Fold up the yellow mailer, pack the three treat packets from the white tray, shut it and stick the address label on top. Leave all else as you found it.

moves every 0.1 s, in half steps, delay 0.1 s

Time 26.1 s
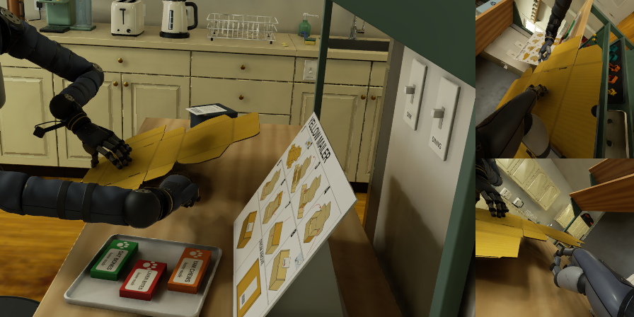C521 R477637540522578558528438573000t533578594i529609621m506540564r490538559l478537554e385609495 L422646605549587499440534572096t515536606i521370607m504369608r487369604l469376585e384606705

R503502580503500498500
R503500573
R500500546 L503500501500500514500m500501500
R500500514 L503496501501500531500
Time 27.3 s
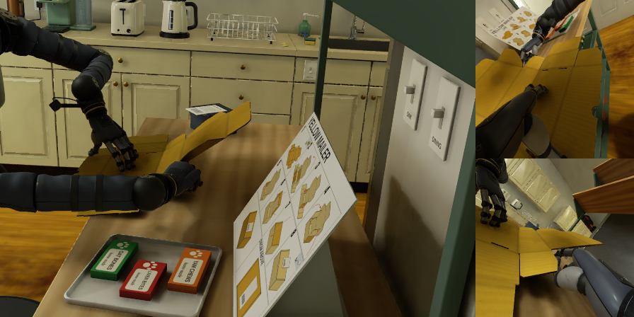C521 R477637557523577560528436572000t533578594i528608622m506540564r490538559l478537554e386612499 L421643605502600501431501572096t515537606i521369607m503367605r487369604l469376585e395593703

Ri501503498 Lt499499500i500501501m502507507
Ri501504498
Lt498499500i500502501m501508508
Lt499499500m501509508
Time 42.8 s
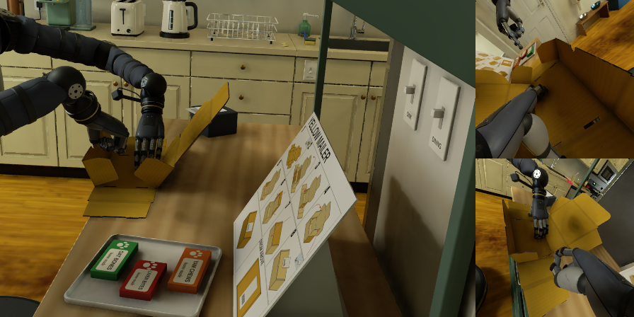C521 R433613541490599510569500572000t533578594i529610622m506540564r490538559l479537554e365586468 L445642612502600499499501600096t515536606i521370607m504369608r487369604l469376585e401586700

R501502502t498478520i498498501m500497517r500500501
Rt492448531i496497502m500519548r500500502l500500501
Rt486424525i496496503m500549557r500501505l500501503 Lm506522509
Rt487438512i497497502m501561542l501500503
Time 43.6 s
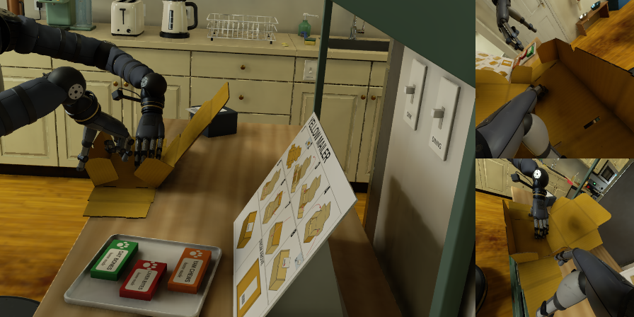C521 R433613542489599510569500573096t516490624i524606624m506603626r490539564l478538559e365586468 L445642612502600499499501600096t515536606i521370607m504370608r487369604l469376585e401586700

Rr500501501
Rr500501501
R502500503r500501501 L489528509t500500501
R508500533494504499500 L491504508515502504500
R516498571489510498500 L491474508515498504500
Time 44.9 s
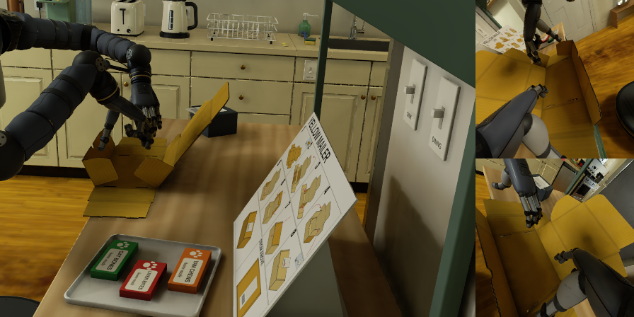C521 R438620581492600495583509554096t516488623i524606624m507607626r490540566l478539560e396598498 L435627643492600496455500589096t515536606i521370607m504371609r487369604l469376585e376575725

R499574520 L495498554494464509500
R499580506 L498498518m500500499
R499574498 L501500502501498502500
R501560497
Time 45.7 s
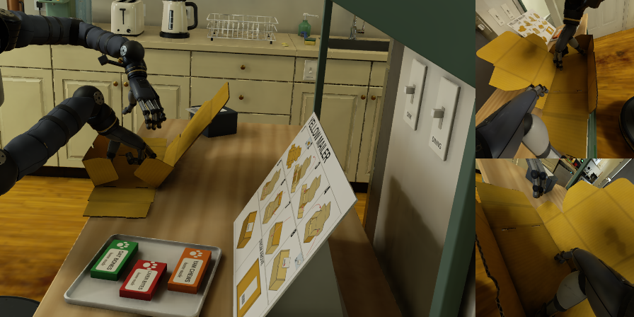C521 R438637584498600498585503552096t516488623i524606624m506606624r490540566l478539560e391606498 L433626650489599492441500581096t515536606i521370607m504370608r487369604l469376585e369573729

R498528497
hold
Rm500502503 L506504501
Rm501502503 L510506501
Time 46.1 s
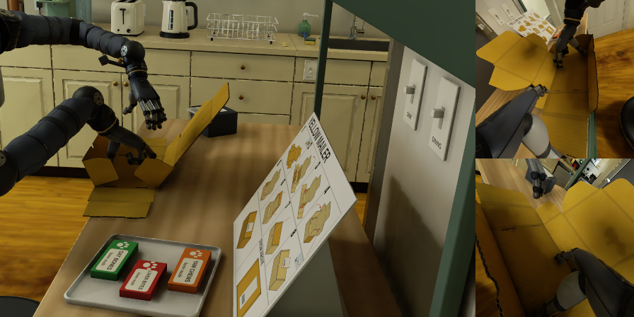C521 R438637584498600498585503552096t516488623i524606624m506606624r490540566l478539560e390606498 L434626650489599492441500581096t515536606i521370607m504370608r487369604l469376585e370572729

hold
hold
Rm501503502
Lt506496503i501499499m500499500
Lt536473511i502495497m500498501r500499500
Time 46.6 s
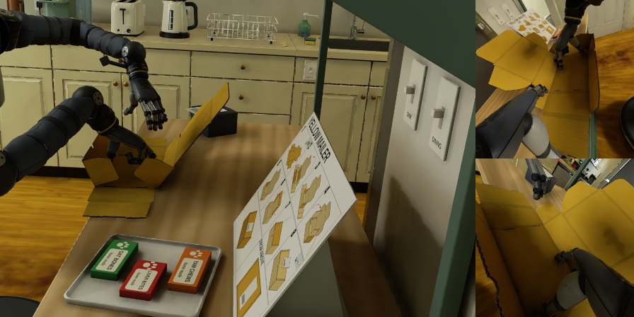C521 R438637584498600498585502552096t516488623i524606624m506605625r490540566l478539560e390606498 L434626650489599492441500581096t515536606i521370607m504370608r487369604l469376585e370573728

Lt561440504i504493495m500487499r499498500l498499499
Lt560409484i505491494m500481496r497491497l495499499
Rm501504502 Lt524397463i504491493m500483495r496491496l492499498
Lt486415461m500493498r496490494l492500499
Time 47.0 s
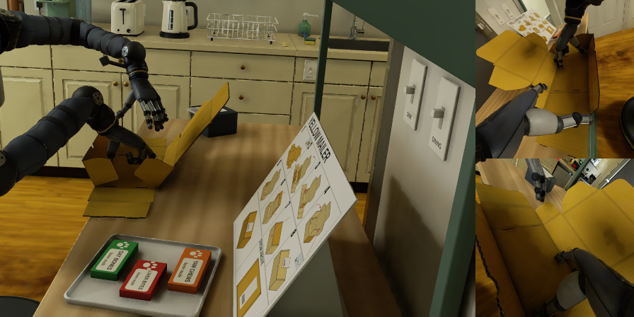C521 R438637584498600498585502552096t516488623i524606624m506606625r490540566l478539560e390606498 L434626650489599492441500581094t584466605i525361601m504353605r485362602l466375584e370573729

Lt473450477i501497497r498498499l495500499
Lt478479491i501501501r499500500
Lt489500506i501509509m500525517r500512510l500502502
Lt489511515i502518516m501581516r503555521l503527517
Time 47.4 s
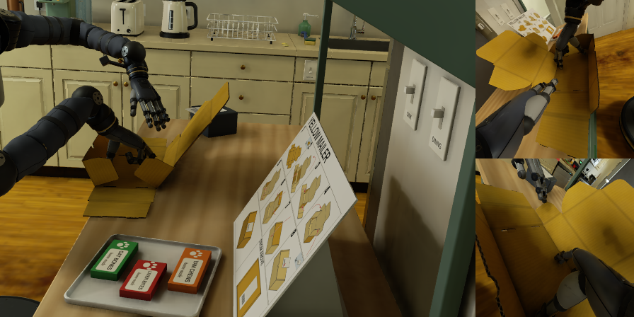C521 R438637584498600499585502552096t516488623i524606624m506606626r490540566l478539560e390606498 L434626650489599492441500581027t559398575i527359600m504354609r483360602l460378586e370572729

Rm501505501 Lt483518518i502523518m501606477r507597495l512569510
Lt477518514i501524515m501579446r507589453l517581476
Lt481510506m501532445r506548440l513556454
Rm501505500 Lt490504499i500509504l507518460
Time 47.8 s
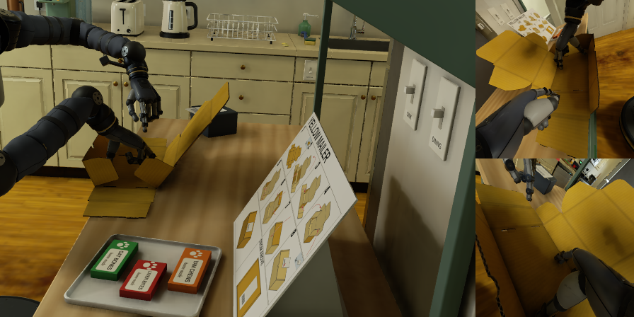C521 R438637584498600499585502552096t516488623i524606624m506606626r490540566l478539560e390606498 L434626650489599492441500581000t539417594i529384619m505459580r490461583l473458585e370572729

Lt497502499l503501484
Lt500504501m500500497r500500496l501499495
Rm501505501 L514510522500492507500l500499496
L528522553502480521500l500499497
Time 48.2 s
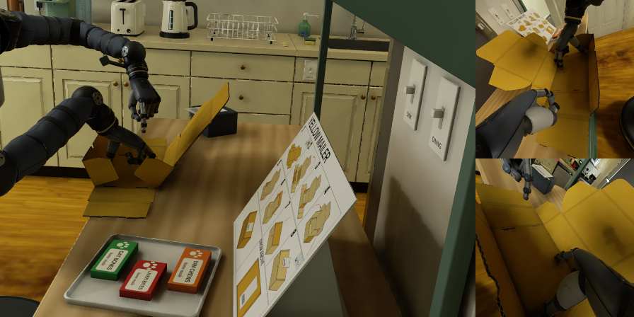C521 R438637584498600498585502552096t516488623i524606624m506606625r490540566l478539560e390606498 L435627652487599492439499579000t533421594i529390621m506460564r490462559l478463556e370573729

Rm501505501 L559522556502474525500
L594514533502474521500
L607510505502480513500
L601512485503486508500e573512451
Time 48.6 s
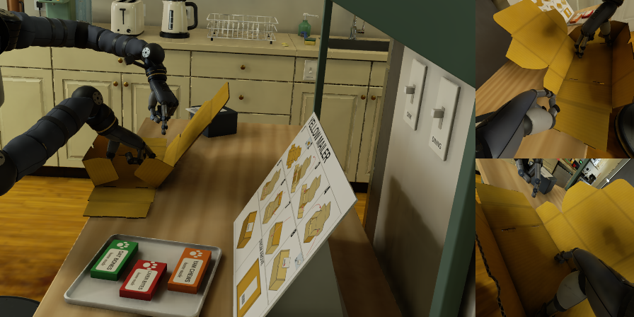C521 R438637584498600498585502552096t516488623i524606624m506606625r490540566l478539560e390606498 L451630659474596489427488567000t533422595i529390621m506460564r490462558l478463555e380575723

L563522465502490503500e557506459
L515536444503492501500
L473524453501494497500
L449494481496494493500
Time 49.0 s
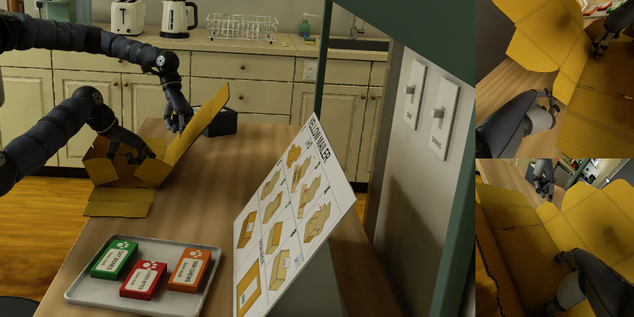C521 R438637584498600499585502552096t516488623i524606624m507606625r490540566l478539560e390606498 L455634650473596489423486562000t533422595i529390621m506460564r490462558l478463555e387577718

L435478493492494491500
L429482480491496489500i500501501
Rm501506501 L442488457491496489500
L462492436491496489500
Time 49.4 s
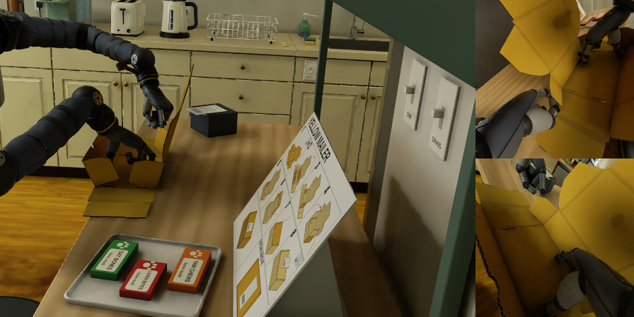C521 R438637584498600498585502552096t516488623i524606624m506606625r490540566l478539560e390606498 L441630645482597482419496559000t533422595i528390621m506460564r490462558l478463555e375575725

L485502423492498491500i501501500
L504518420493498493500
L521534428496498493500e548526463
L535544441497498495500e545528463
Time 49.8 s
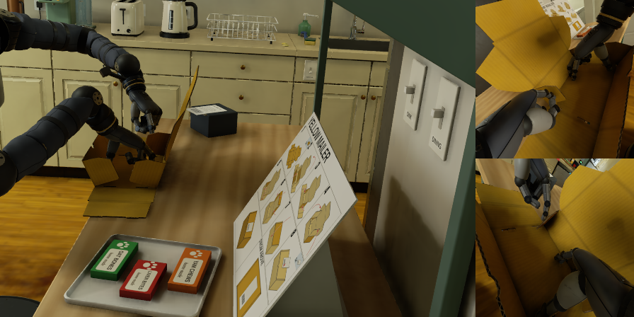C521 R438637584498600498585502552096t516488623i524606624m506606625r490540566l478539560e390606498 L439631630488597477418504557000t533422595i528392622m506460564r490462558l478463555e379578723

L533534463495498496500i501498499e528522474
L517520486
L495496518501500502500i501498499
L470474549504502507500
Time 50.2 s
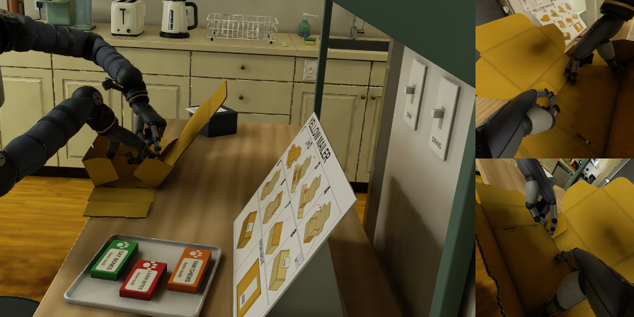C521 R438637584498600499585502552096t516488623i524606624m507606625r490540566l478539560e390606498 L442636624490596475418506557000t533422595i530390621m506460564r490462558l478463555e385581718

L471470575507504507500i500499500
L490480589507506507500i499499500
L491496590506520494500i499500500
Rm501506500 L475510584507542474500
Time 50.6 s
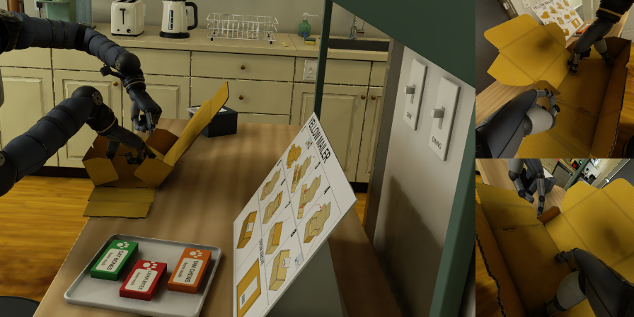C521 R438637584498600498585502552096t516488623i524606624m506606625r490540566l478539560e390606498 L437631640487597480420502560000t533422595i529389621m506460564r490462558l478463555e376576725

L456516578503552469500
L442514572501550476500
L433512562497546485500
L430510547496542493500
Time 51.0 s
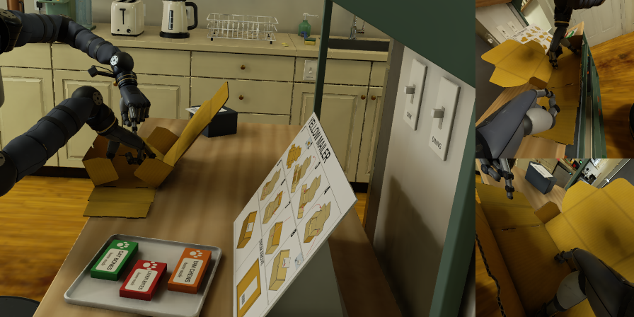C521 R438637584498600498585502552096t516488623i524606624m506607625r490540566l478539560e390606498 L424633658501599484452515586000t533422595i529390621m506460564r490462558l478463555e354570734

L432512524494538499500
L434518498494532502500
L457524471493522507500
L496526447496512512500
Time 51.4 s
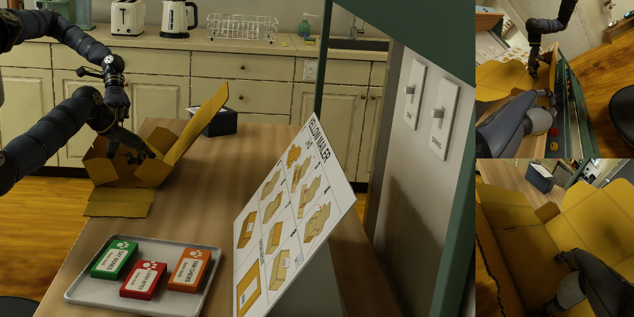C521 R438637584498600498585502552096t516488623i524606624m506607625r490540566l478539560e390606498 L409636658497598479473519594000t533422595i529390621m506460564r490462558l478463555e348568735

R502530499 L535514452496504512500
L564496481494500509500
Rm500505501 L575488493490498507500e552514484
L576492480489496505500e556518479
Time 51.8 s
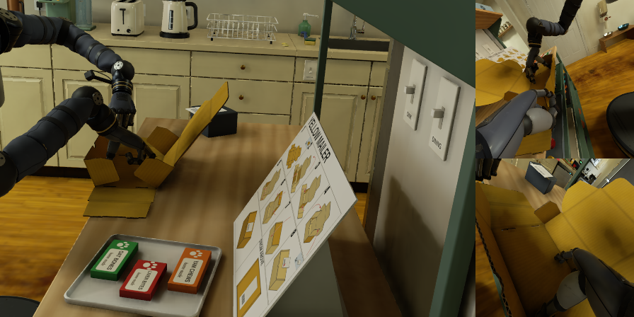C521 R438637584498600498585502552096t516488623i524606624m506607625r490540566l478539560e390606498 L418636652491597476473521594000t533422595i529390621m506460564r490462558l478463555e357573733

L567496460489496502500i499500501
L546502440491496504500
L525508430491496504500
Rm501506501 L506518426492498503500i499498499
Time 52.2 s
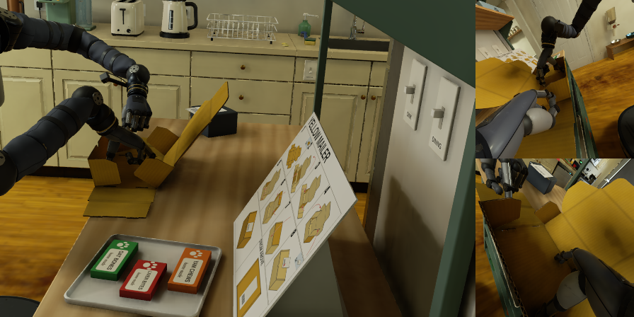C521 R438637584498600498585502552096t516488623i524606624m506606625r490540566l478539560e390606498 L429636639489594467470528591000t533422595i529391622m506460564r490462558l478463555e371580726

L487528430494498502500i499500500
L470534441494498502500i500500499e512516489
L472530461494498502500i501498499
L489516483i501498499
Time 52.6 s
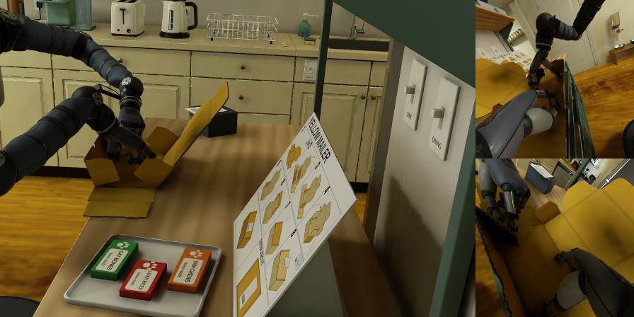C521 R438637584498600499585502552096t516488623i524606624m506606625r490540566l478539560e390606498 L424641627488592463469532589000t533422595i527391622m506460564r490462558l478463555e375583724

L513500513500500500500i501498499
L539484541504502499500i501499500
Rm501506502 L545480564506502498500i501500500
L527484580509502499500i501501500
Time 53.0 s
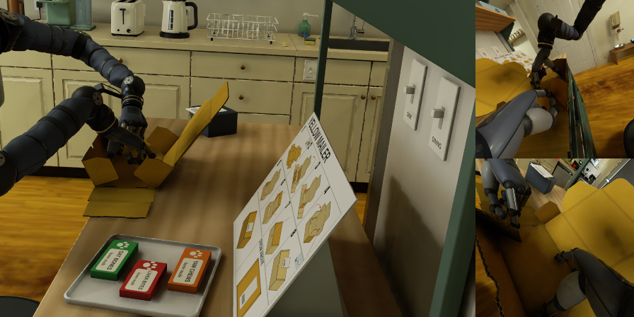C521 R438637584498600499585502552096t516488623i524606624m506606625r490540566l478539560e390606498 L428638633489593465469531590000t533422595i529389621m506460564r490462558l478463555e374582725

L514480575517496503500
L515466548534484511500i500501500
Rm501506500 L532450519548476518500
L562436502555470521500e574448467
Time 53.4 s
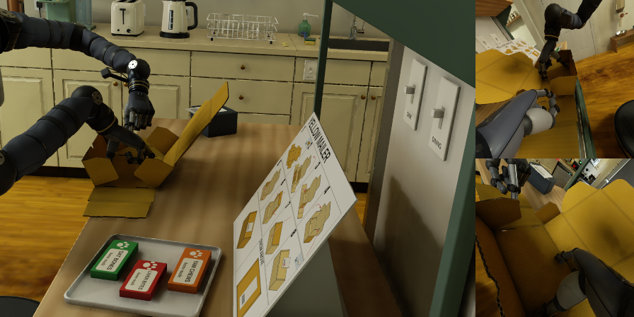C521 R438637584499600498585502552096t516488623i524606624m506606626r490540566l478539560e390606498 L431631646485598485459507591000t533422595i529390621m506460564r490462558l478463555e373574727

Rm502506499 L563444497544472516500e574454463
L537472497522486507500
hold
L507502503500500500500
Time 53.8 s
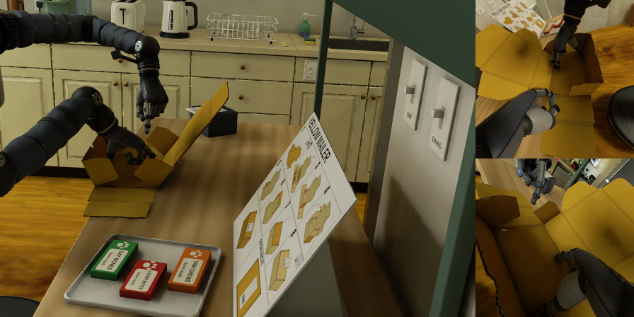C521 R438637584498600499585502552096t516488623i524606624m507607625r490540566l478539560e390606498 L439623646478598503448486585000t533422595i529390621m506460564r490462558l478463555e383568722

hold
Lt500501502m500500501
Lt498515515i497501501m500502511r500502504l500501501
Rm501505501 Lt493547531i495502503m499490541r499501529l502505511
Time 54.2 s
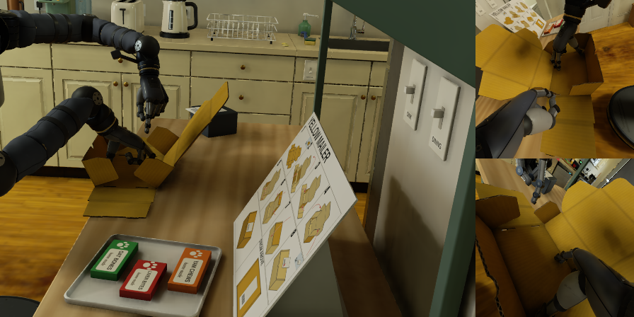C521 R438637584498600498585502552096t516488623i524606624m507607625r490540566l478539560e390606498 L439623646479598503448486584000t533425599i528390621m506461567r490463559l478463555e383568722

Lt488573528i493507504m499459557r497473558l500494540
Lt487567515i495504502m498435547r497440557l496460552
Rm501505501 Lt488548499m499444521r498430533l493434536
L506504501t492525495l496442510
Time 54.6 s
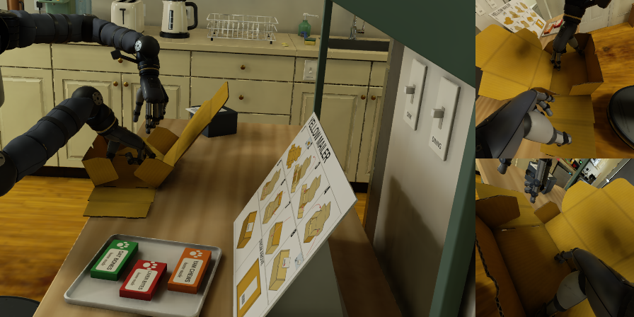C521 R438637584498600498585502552096t516488623i524606624m507607625r490540566l478539560e390606498 L439623646479598503448486585085t519500626i522395624m504405626r487413624l476430609e383568722

Rm500505501 Lm500489499l497471496
Lr500495498l499489496
Lr500498499l499494497
hold
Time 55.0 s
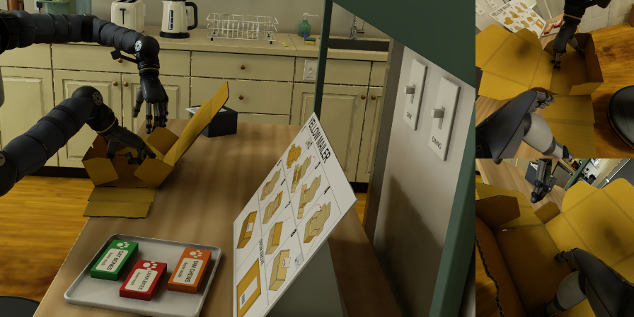C521 R438637584498600498585502552096t516488623i524606624m506607625r490540566l478539560e390606498 L439623646479598503448486585096t515512623i521395624m504394625r487394622l473399604e383568722

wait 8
Rm501505502
hold
hold
hold
hold
Rm501506500
hold
hold
hold
hold
hold
hold
hold
Rm501505500
hold
hold
hold
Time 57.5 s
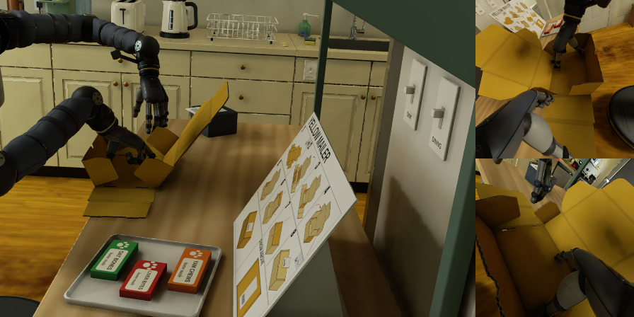C521 R438637584498600498585502552096t516488623i524606624m506607625r490540566l478539560e390606498 L439623646479598503448486585096t515512623i521394624m504394625r487393621l472396602e383568722

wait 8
Rm501505501
hold
hold
hold
Rm501505502
Rm501504502 L506510501t500491502i500508502m500504500r500504500l500503502
L507544500t500483502i500517502m500512500r500512500l501509505
R501524497 L507578500501500502500i500515501m500512500r500512500
R502492499 L507580500t500489500i500510500m500512500r500512500l500509504
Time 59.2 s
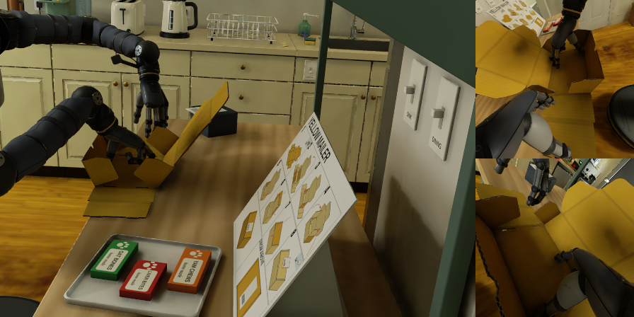C521 R438637584498600498585502552096t516488623i524606624m506607626r490540566l478539560e390606498 L439631646478598503448486584076t515498625i521409626m504404625r488403622l472403606e384571721

R503454498496500515500 L504558499t500498499i500502499m500505500r500505500l500507503
R503416493510506515500m500500499 L501532502t500498500i500501500m500505501r500505500l500502501
R498398487528514517500m499496499 Lt500495500i500503500m499501501r499502501l500502501
R499402469546524525500 Lt500499500i500501500r499502501
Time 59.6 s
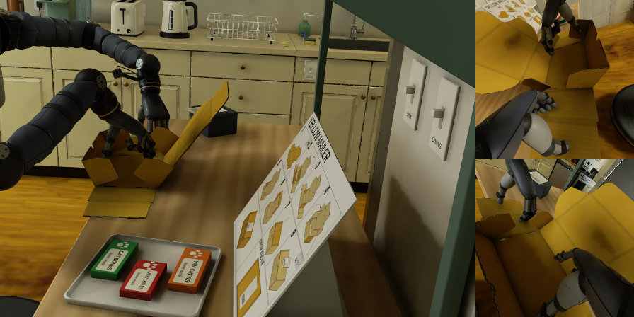C521 R437621582489599508587506548096t516488623i524606624m507609626r490540566l478539560e393601497 L440636645481598501448489585066t515493625i521413626m505412624r488410621l472409608e384574721

R504416452558530529500 Lm498501502
R512454449568530522500 L496526508506498508500r499502501
R524492457572528514500 Lm498500503
R543514467573526511500 L495526511r499502501
